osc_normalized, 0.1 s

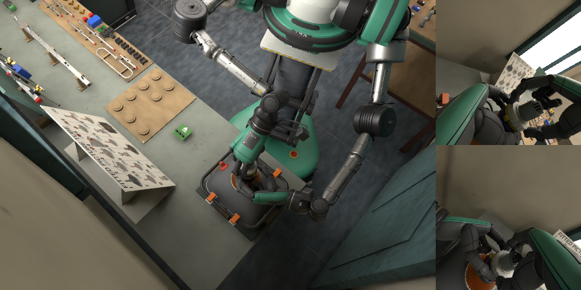R 556 12 262, 0 0 -100, 97 -26 0, 43, tips 15 17 124, 24 75 125, 6 75 126, -10 40 61, -21 40 55. L 560 17 236, -61 -79 -9, -79 59 18, 44, tips 16 -18 124, 24 -77 125, 6 -77 125, -10 -43 56, -22 -42 50. Base. Camera 932 95 1152, -40 -19 -90, -42 91 0

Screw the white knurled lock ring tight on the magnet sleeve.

[0.000, 0.000, 0.000, -0.004, 0.000, -0.293, 0.70, 0.000, 0.000, 0.000, 0.000, 0.000, 0.000, 0.000, 0.000, 0.000, 0.000, 0.000, 0.000, -0.002, 0.001, -0.006, 0.000, 0.000, 0.000, 0.000, 0.000, 0.000, 0.41, 0.000, 0.000, 0.000, 0.000, 0.000, 0.000, 0.000, 0.000, 0.000, 0.000, 0.000, 0.000, 0.000, 0.000, 0.000, 0.000, 0.000, 0.000]
